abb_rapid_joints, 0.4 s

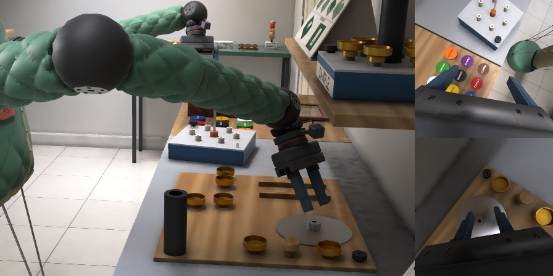R joints 113 38 -121 101 -107 77 -75, 876 -253 83, 39 -34 -86, -65 -76 1, 46. L joints 127 95 -110 110 117 -91 -56, 570 599 200, 12 -47 -88, -97 -25 0, 110. Torso joints 530. Base. Camera 712 -1442 547, -5 96 -27, 100 6 3
T_ROB_R: MoveAbsJ [113.2,38.5,-121.0,100.9,-106.6,77.2,-75.4], vmax, fine, tool0;
T_ROB_R: g_MoveTo 45.5;
T_ROB_L: MoveAbsJ [126.8,95.1,-109.8,109.6,117.2,-91.1,-56.1], vmax, fine, tool0;
T_ROB_L: g_MoveTo 110.0;
Set_torso [529.9];
Set_base [0.0,0.0,0.0];

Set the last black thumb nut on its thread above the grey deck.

T_ROB_R: MoveAbsJ [111.0,44.0,-121.2,93.3,-104.4,65.9,-100.0], vmax, fine, tool0;
T_ROB_L: MoveAbsJ [126.8,95.1,-109.9,109.5,117.2,-91.1,-56.2], vmax, fine, tool0;
